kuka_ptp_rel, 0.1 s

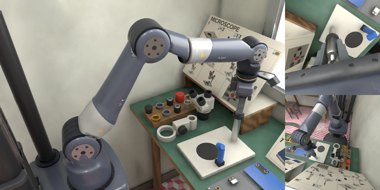R joints 11 44 56 0 80 36, 607 -109 186, 0 0 -100, -73 -68 0, 25. Torso joints 408. Base. Camera -2 -611 766, 34 75 -57, 89 -45 -6

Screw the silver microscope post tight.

PTP_REL {A1 0.00, A2 0.05, A3 -0.08, A4 0.00, A5 0.10, A6 11.38}
GRIP(0.5)
